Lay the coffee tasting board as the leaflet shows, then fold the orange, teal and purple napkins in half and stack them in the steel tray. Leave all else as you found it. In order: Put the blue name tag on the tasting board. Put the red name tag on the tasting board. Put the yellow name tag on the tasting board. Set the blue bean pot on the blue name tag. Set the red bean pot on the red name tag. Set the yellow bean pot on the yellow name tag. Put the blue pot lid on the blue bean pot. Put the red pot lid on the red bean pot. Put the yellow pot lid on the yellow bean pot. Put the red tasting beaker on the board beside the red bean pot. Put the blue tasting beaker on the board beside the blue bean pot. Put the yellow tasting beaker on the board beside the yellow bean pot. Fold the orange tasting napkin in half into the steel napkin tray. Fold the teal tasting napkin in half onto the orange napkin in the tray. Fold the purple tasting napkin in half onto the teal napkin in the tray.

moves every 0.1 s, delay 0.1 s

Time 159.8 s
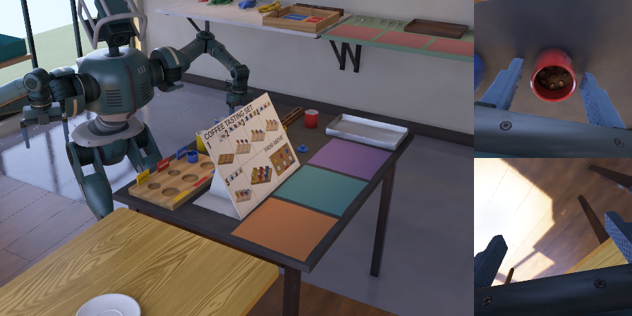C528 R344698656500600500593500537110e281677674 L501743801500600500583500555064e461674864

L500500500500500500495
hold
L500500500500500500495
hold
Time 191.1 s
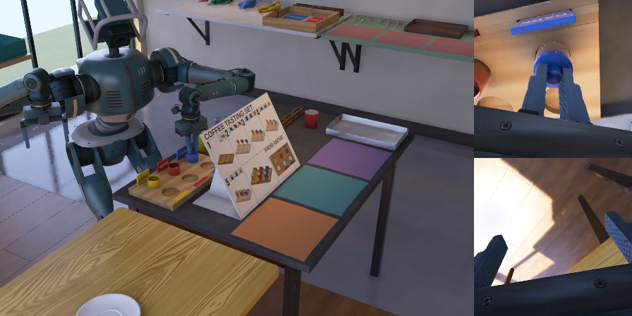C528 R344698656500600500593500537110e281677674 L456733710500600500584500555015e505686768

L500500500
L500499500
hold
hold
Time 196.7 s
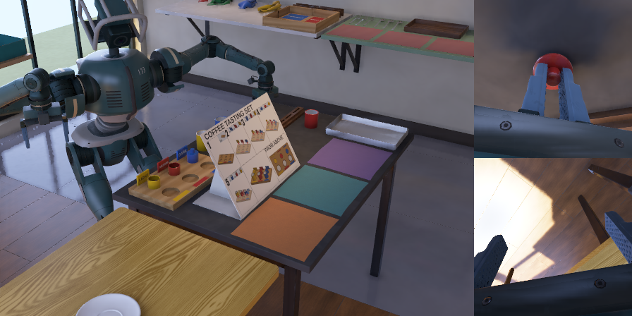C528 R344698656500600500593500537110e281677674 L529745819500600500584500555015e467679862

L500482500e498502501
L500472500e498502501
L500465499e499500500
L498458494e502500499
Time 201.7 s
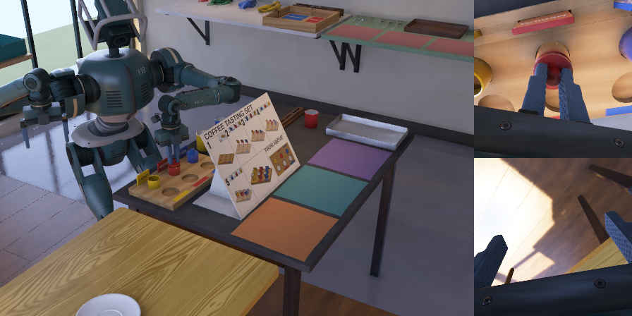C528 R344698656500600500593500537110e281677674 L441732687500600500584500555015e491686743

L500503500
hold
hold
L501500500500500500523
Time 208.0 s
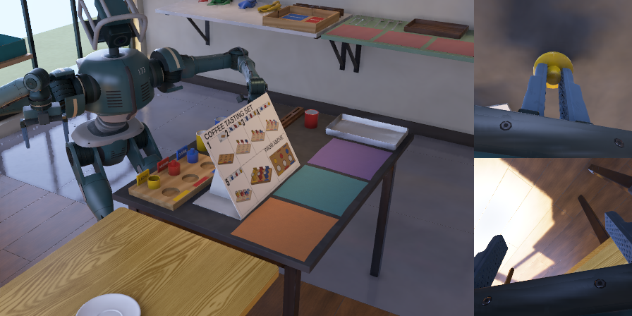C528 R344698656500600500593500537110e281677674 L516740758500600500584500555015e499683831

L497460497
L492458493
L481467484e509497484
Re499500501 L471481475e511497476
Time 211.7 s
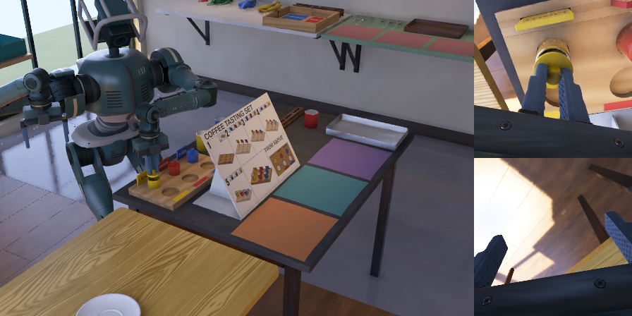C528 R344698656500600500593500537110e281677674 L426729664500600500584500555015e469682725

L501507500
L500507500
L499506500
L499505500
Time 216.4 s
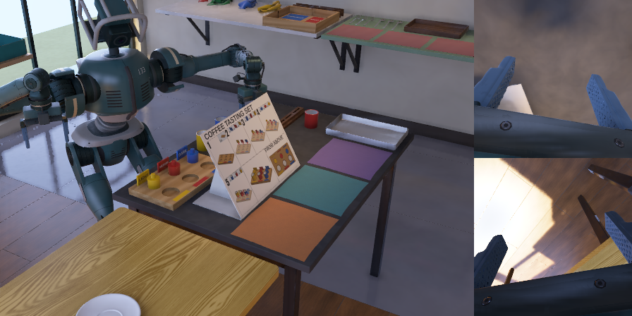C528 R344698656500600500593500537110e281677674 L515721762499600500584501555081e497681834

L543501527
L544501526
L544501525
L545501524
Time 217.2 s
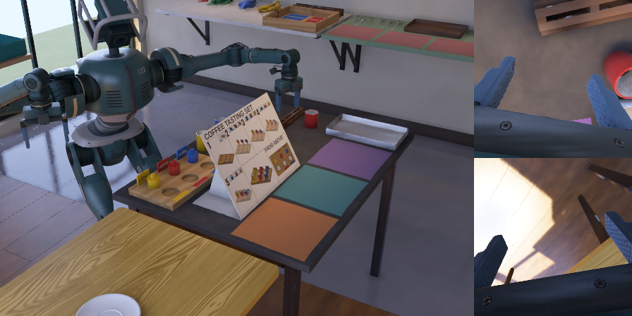C528 R344698656500600500593500537110e281677674 L552722785499600500584501555081e497681834

Re501500500 L545501523e513499474
L543503522
L535515517
L524530512
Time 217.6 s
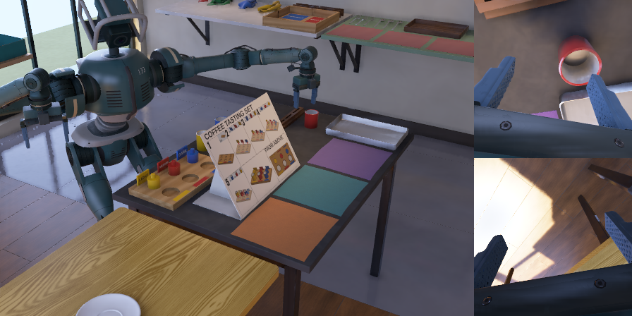C528 R344698656500600500593500537110e281677674 L571722795499600500584501555081e503681823

L514534506
L505531501
L501523499
L500515500
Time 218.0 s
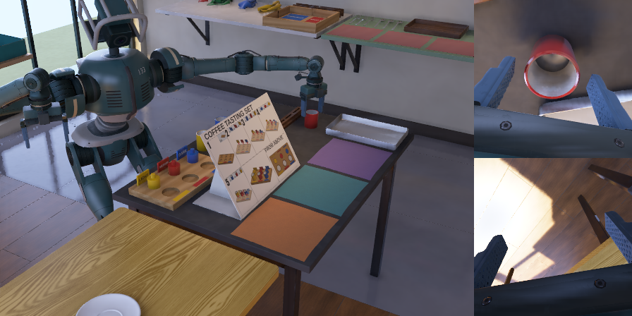C528 R344698656500600500593500537110e281677674 L578735799500600500584500555081e505684817

L500507499
hold
hold
L500500500500500500495
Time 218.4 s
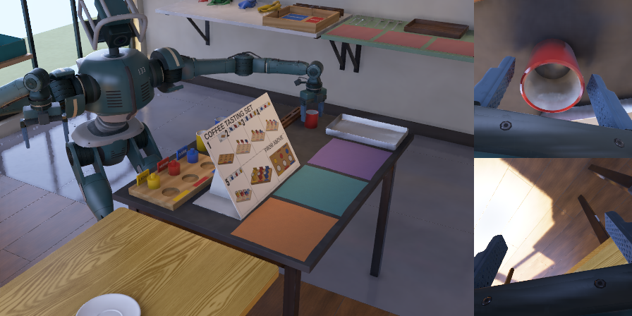C528 R344698656500600500593500537110e281677674 L578740799500600500584500555081e505685818

hold
L500500500500500500495
L500500500500500500495
L500500500500500500495
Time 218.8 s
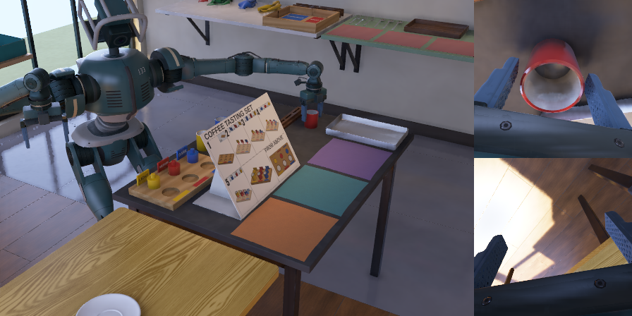C528 R344698656500600500593500537110e281677674 L578740799500600500584500555071e505685818

L500500500500500500495
L500500500500500500495
L500500500500500500495
L500500500500500500495
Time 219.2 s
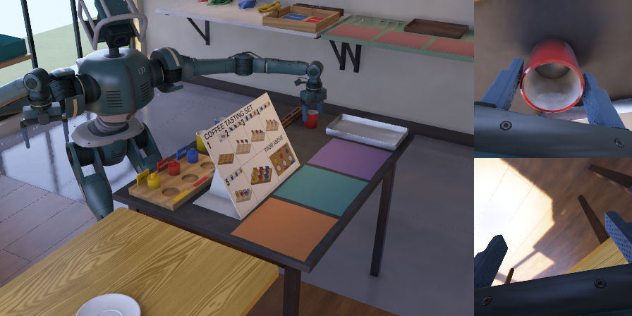C528 R344698656500600500593500537110e281677674 L578740799500600500584500555064e505685818

L500500500500500500495
L500500500500500500495
hold
hold
L500500500500500500495
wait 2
L500491500
L500481500
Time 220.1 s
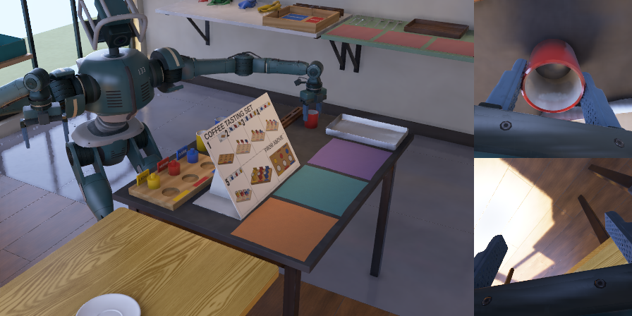C528 R344698656500600500593500537110e281677674 L578740799500600500584500555057e505685818

L500471499
L497465498
L486464492
L474468486
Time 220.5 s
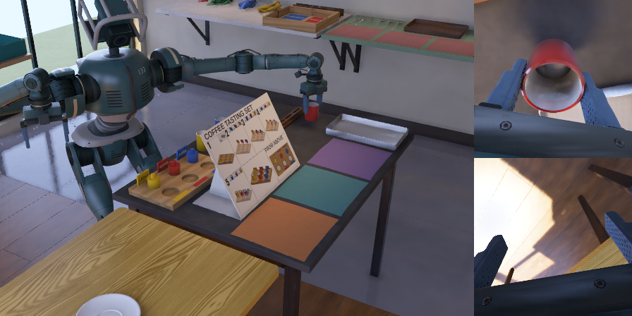C528 R344698656500600500593500537110e281677674 L578731799500600500584500555057e505682818

L464480480
L457493477
L453500476
L453500475
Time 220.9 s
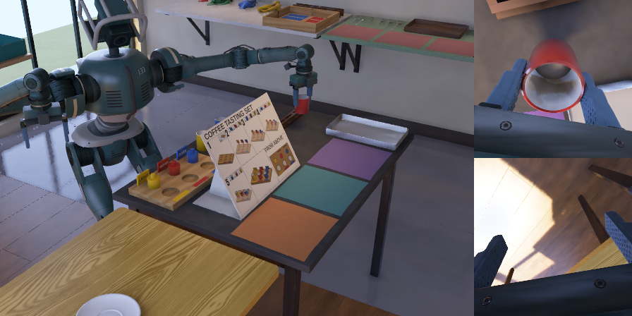C528 R344698656500600500593500537110e281677674 L563719791501600501584499555057e500681829

L453500474
L453501474
L453501475
L454500474
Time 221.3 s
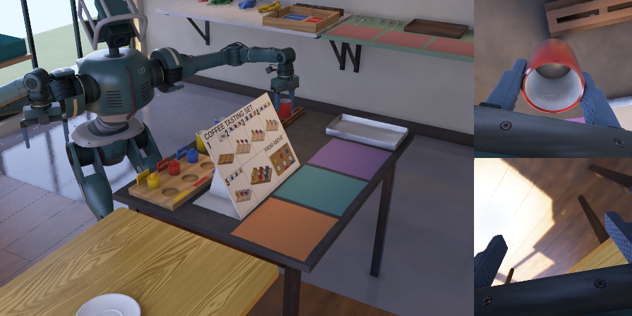C528 R344698656500600500593500537110e281677674 L544719780501600500584499555057e496680836

L455500472
L456501470
L457501469
L458500468
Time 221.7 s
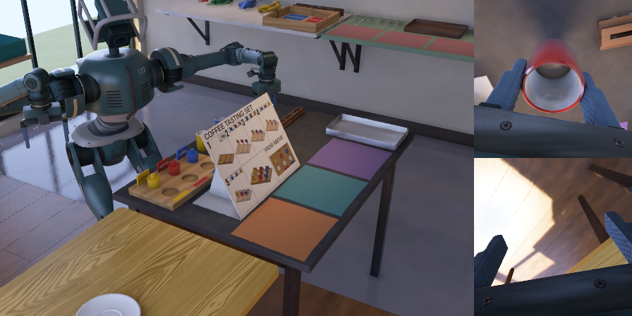C528 R344698656500600500593500537110e281677674 L525719768501600500584499555057e496680836

L459500466
Re501500500 L461500464e515500472
L463500463
L465499461
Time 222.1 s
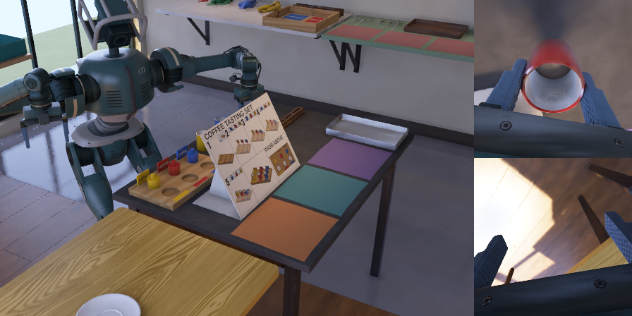C528 R344698656500600500593500537110e281677674 L507720754500600500584500555057e501681827

L466500460
L468500459
L470500458
L471500457e506498448
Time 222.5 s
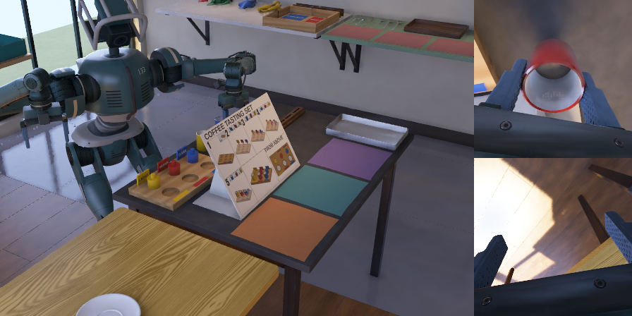C528 R344698656499600500593501537110e281677674 L493719737500600500584500555057e507682809

L472500456e503497448
L473499455e499498447
L474500456e494499447
L473500456e491498448
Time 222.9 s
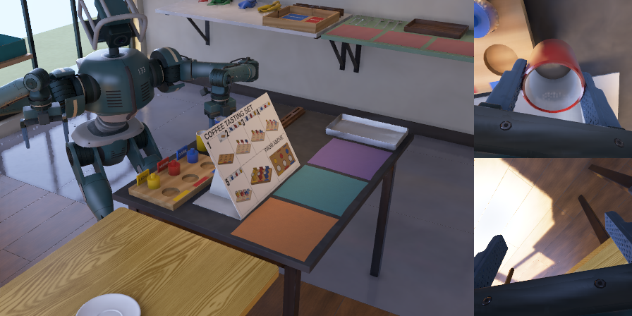C528 R344698656499600500593501537110e281677674 L481720718499600500584500555057e509682786

L473500456499500499500e486497450
L473499455e483497451
L474499455e480497453
L474500456e477496456
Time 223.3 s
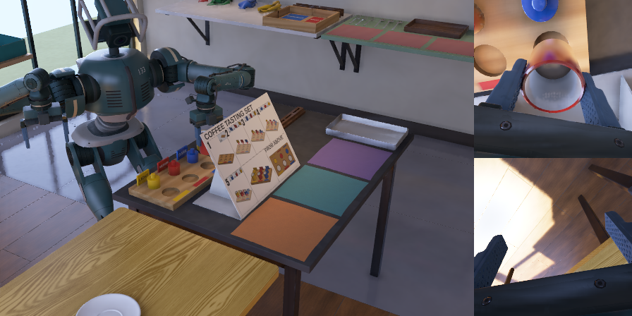C528 R344698656500600500593501537110e281677674 L469720699500600500584500555057e503681764

L474503457
L476507460
L484516473
L493523487
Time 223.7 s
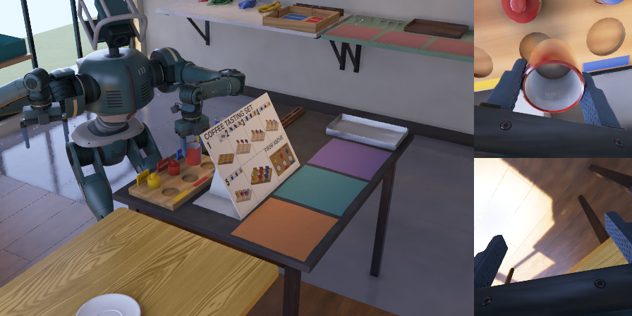C528 R344698656500600500593501537110e281677674 L458721681500600500584500555057e493680746

L499522496
L500515499
L500508500
hold
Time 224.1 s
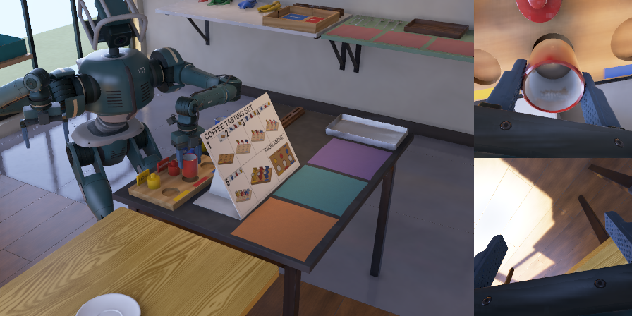C528 R344698656500600500593500537110e281677674 L456729677500600500584500555057e491684744

hold
hold
L500501500
L500504500
L501506501501501500500
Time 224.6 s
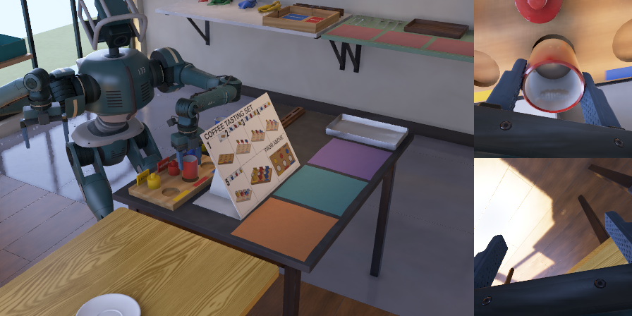C528 R344698656500600500593500537110e281677674 L456730677500600500584500555057e491685744

L501507501
L500508500500500500500
L500508500
L500507500
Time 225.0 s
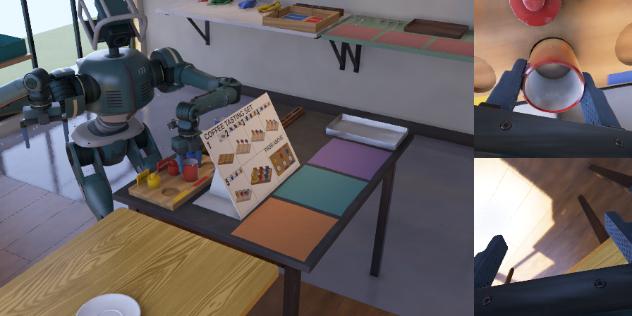C528 R344698656500600500593500537110e281677674 L456734678500600500584500554057e491686744

L500506500
L500505500
L500504500
hold
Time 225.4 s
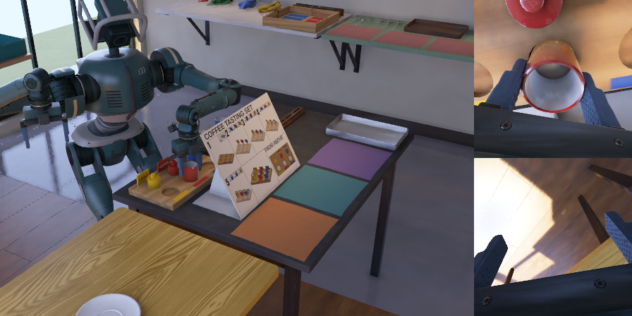C528 R344698656500600500593500537110e281677674 L456736678500600500584500554057e491688744

hold
L500502500500500500522
L500501500
hold
hold
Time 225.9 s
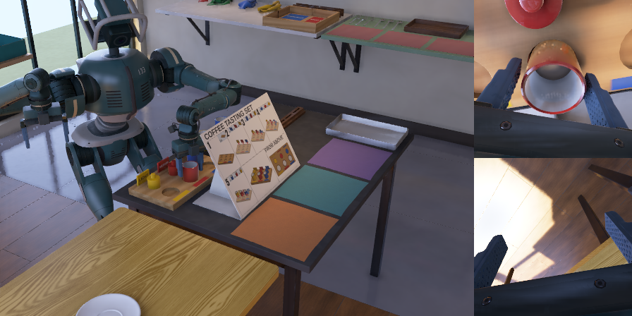C528 R344698656500600500593500537110e281677674 L456737677500600500584500554073e491688744

hold
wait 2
L500492500
L500483500
L500473501e500483498
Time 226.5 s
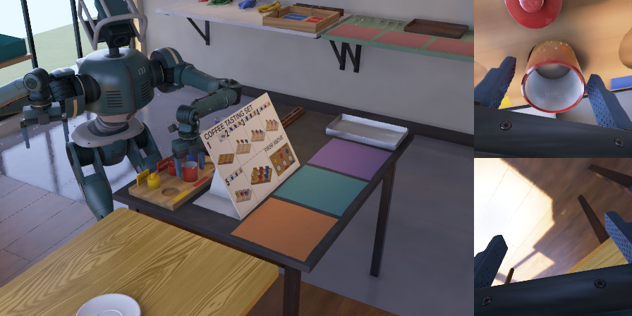C528 R344698656500600500593500537110e281677674 L456735678500600500584500554079e491688744

L501468503
L505472517500499500500
L510481532
L515491542
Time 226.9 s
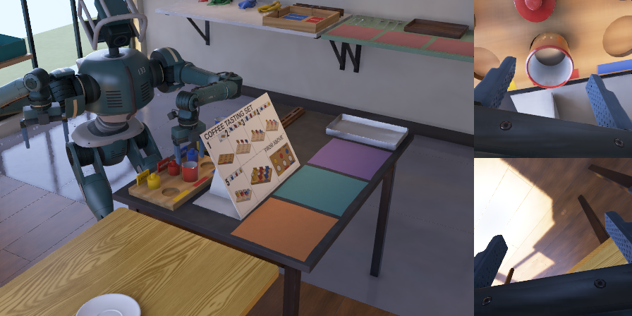C528 R344698656500600500593500537110e281677674 L457724680500600500584500555079e493681746

L515497545
L515501545
L514501544
L512501538
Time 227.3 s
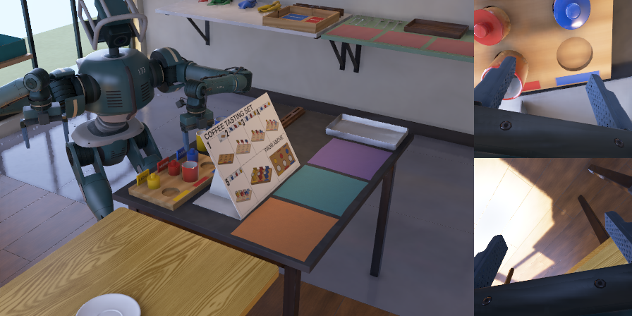C528 R344698656500600500593500537110e281677674 L463721699500600499584500555079e502682762

L510500531
L507500522
L505501514e504497514
L502501507
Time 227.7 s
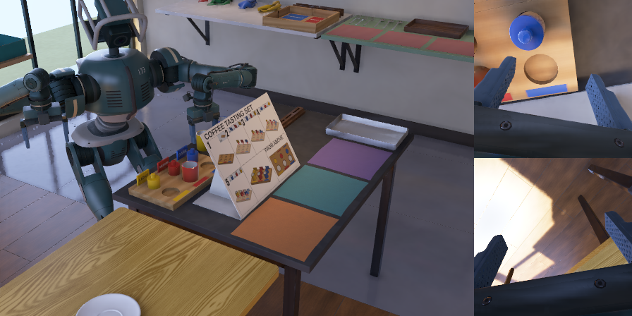C528 R344698656500600500593500537110e281677674 L468721712500600499584500555079e507683775

hold
hold
hold
L501500500
L503500500 B499498500
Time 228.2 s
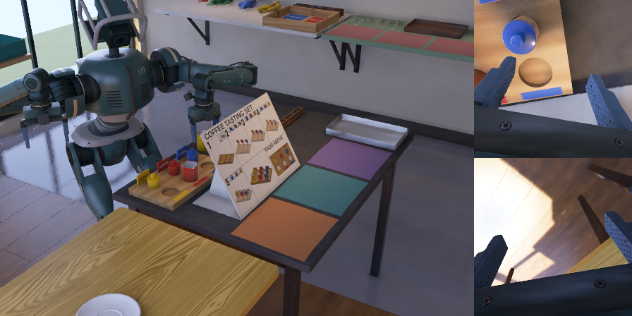C528 R344698656500600500593500537110e281677674 L468721714500600500584500555079e507682777

L506500500 B497496500
L508500501 B496493500
L510500501 B495491500
L511500501 B494490500
